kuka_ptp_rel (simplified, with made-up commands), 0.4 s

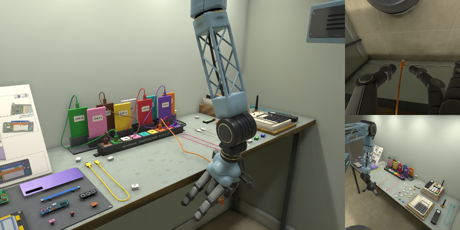R joints -59 81 4 118 35 -33 -90, 313 361 730, 29 1 -96, -45 88 -12, 33, tips 0 -29 177, 30 126 156, 0 28 179, -30 129 153. Torso joints 767. Base. Camera -398 589 1231, 95 -9 -29, -9 -100 0

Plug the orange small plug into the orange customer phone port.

GRIP(12.1)
SET_thumb({thumb_x 0.0, thumb_y 11.9, thumb_z -1.6})
SET_middle({middle_x 0.0, middle_y -7.2, middle_z 0.1})
